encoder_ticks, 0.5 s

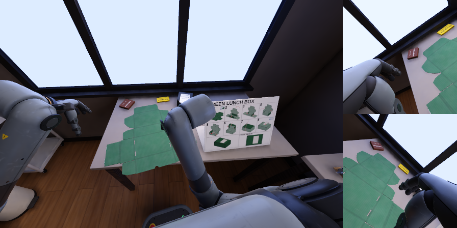R joints 7 -6 -30 141 -22 -115 16, 421 -121 1029, 0 0 -100, 100 0 0, 96, tips 17 -13 122, 29 106 123, 6 107 125, -18 107 121. L joints 19 52 -6 134 43 -99 42, 515 259 1071, 0 0 -100, -100 0 0, 96, tips 17 13 122, 29 -106 123, 6 -107 125, -18 -107 121. Torso joints 672. Base. Head -14 46. Camera 128 -20 1428, 67 -17 -72, -25 -97 0
2127,1977,1712,3649,1792,741,2225,96,17,-13,122,29,106,123,6,107,125,-18,107,121,2263,2636,1976,3578,2537,925,2522,96,17,13,122,29,-106,123,6,-107,125,-18,-107,121,672,0,0,2048,1884,2570

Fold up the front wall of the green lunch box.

2134,2097,1747,3637,2023,834,2169,91,17,-7,124,29,100,125,6,101,125,-18,100,121,2123,2592,1844,3668,2346,1043,2531,91,17,7,124,29,-99,126,6,-101,125,-17,-99,121,673,0,0,2048,1884,2570
